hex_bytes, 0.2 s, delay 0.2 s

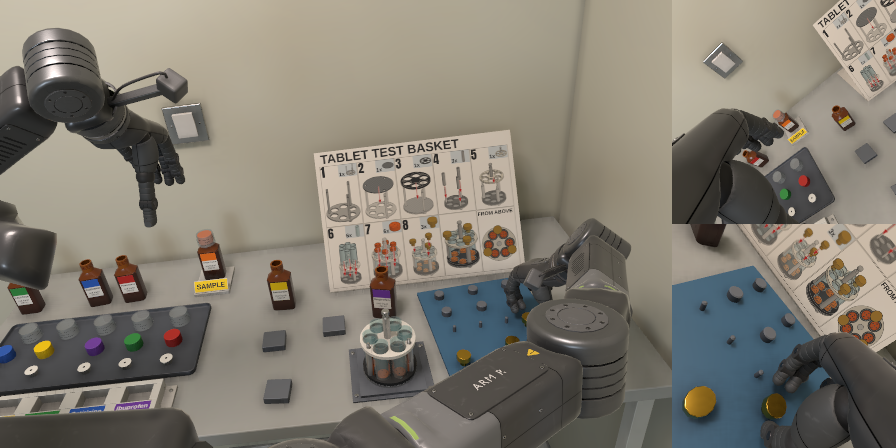R 277 683 756, 0 100 0, -44 0 90, 36, tips 15 21 124, 24 72 125, 6 72 125, -10 40 66, -22 39 60. L -272 314 643, 0 100 0, -2 0 -100, 96, tips 15 12 123, 21 -106 124, 4 -106 125, -13 -107 122, -28 -104 102. Base. Camera 721, -6 51 86, 99 11 0

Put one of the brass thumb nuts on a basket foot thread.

806804809800800800A7980081E8008007ED8007FF7E37FF800800800800800800800800800800800800000800800800800800800800800800800800800800800800800800800
